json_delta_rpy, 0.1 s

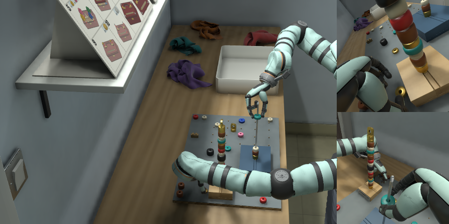R 503 0 228, -13 56 -82, 97 23 0, 11, tips 13 22 104, 13 54 106, 6 37 56. L 667 169 38, -25 -4 -97, -15 99 0, 25, tips 13 -13 91, 13 -65 92, 5 -37 63. Base. Camera 516 1463 1176, 17 -83 -54, -98 -16 -5

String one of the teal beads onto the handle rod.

{"right": {"position": {"x": 0.2, "y": -0.1, "z": -20.8}, "grip": 0.00, "thumb": {"thumb_x": -1.5, "thumb_y": 0.7, "thumb_z": 0.5}}}
